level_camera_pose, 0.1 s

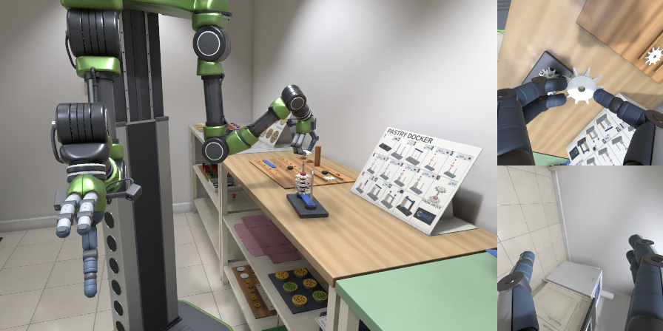R -227 255 433, 28 45 -85, 14 -89 -43, 126, tips 0 -75 146, 12 74 147, -12 74 147. L 225 312 1321, 6 100 5, 71 -8 70, 32, tips 0 25 129, 12 -24 130, -12 -24 131. Base. Camera 482, 0 26 96, 100 -1 0
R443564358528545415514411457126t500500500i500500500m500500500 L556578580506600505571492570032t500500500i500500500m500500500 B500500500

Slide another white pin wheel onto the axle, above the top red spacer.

L553574564507600505583492556017t500496499i500503499m500504499
